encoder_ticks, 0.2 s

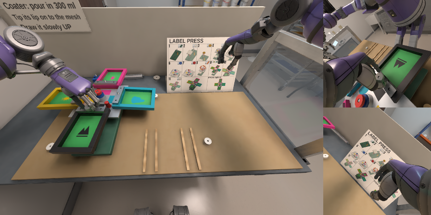R joints 143 58 -110 86 94 -54 14, 618 -304 229, 0 0 -100, 97 25 0, 39, tips 15 20 124, 24 73 125, 6 74 125, -10 40 66. L joints 131 62 -107 88 133 -83 -91, 462 264 154, 0 0 -100, 37 93 0, 28, tips 26 -25 124, 23 -71 125, 4 -65 124, -10 -41 58. Torso joints 389. Base. Head -3 50. Camera 177 -3 464, 65 -3 -76, -4 -100 0
3672,2713,791,3030,3116,1431,2204,39,15,20,124,24,73,125,6,74,125,-10,40,66,3540,2749,831,3053,3564,1108,1015,28,26,-25,124,23,-71,125,4,-65,124,-10,-41,58,389,0,0,2048,2020,2614

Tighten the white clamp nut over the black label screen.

3672,2713,791,3030,3116,1431,2204,39,15,19,124,24,73,125,6,74,125,-10,40,66,3540,2750,831,3053,3564,1109,1016,38,19,-20,124,23,-73,125,6,-74,125,-10,-40,64,389,0,0,2048,2019,2614
